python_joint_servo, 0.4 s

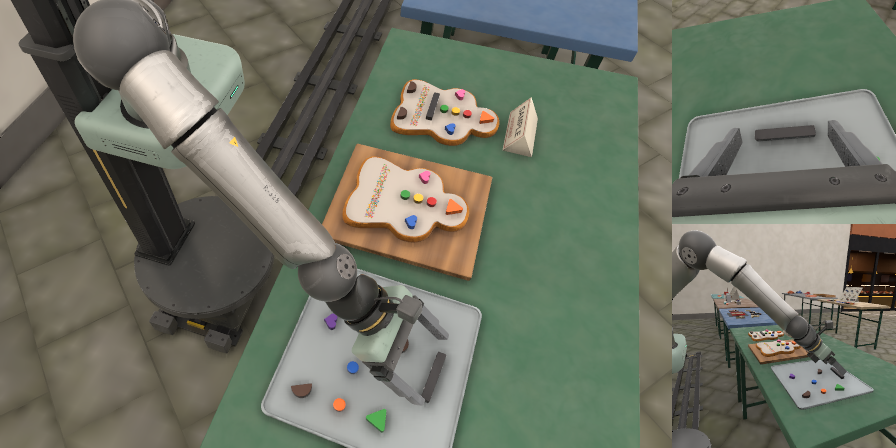R joints 55 55 29 87 -133 -5 -83, 675 -369 46, 72 -9 -69, -13 -99 -1, 98. Torso joints 447. Camera 624 -662 783, -17 55 -82, 95 31 1
arm.servo_j([0.966, 0.952, 0.507, 1.517, -2.328, -0.087, -1.453])
arm.gripper.move(0.098)
torso.move(0.447)

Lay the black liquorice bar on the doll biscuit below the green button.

arm.servo_j([0.948, 1.017, 0.514, 1.463, -2.334, -0.063, -1.473])
